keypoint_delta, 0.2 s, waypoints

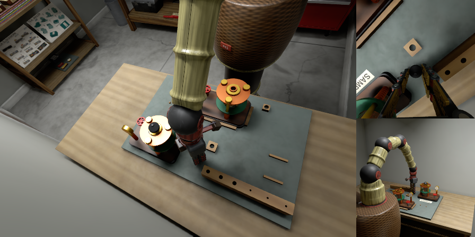R -48 619 199, 0 100 0, 41 0 -91, 36. Base. Camera 668, -16 85 50, 98 19 0

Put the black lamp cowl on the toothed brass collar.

R500496500504500493497500508 B500500500
